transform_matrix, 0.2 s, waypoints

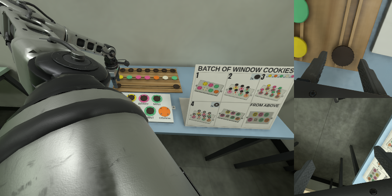R 305 -153 400, 0 0 -100, 0 100 0, 110. L 196 604 44, 0 0 -100, -58 -82 0, 58. Base. Head 57 50. Camera 82 64 500, 35 54 -77, 84 -54 0
right matrix: -1.000 0.000 0.000 0.305 0.000 1.000 0.000 -0.153 0.000 0.000 -1.000 0.400; gripper: 0.110
left matrix: 0.816 -0.578 -0.002 0.196 -0.578 -0.816 0.000 0.604 -0.002 0.002 -1.000 0.044; gripper: 0.058
base: 0.000 0.000 0.000
head: 0.996 0.872

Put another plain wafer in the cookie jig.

right matrix: -1.000 0.000 0.000 0.305 0.000 1.000 0.000 -0.152 0.000 0.000 -1.000 0.400
left matrix: 0.817 -0.576 -0.001 0.196 -0.576 -0.817 0.001 0.604 -0.002 0.000 -1.000 0.033
head: 0.994 0.872
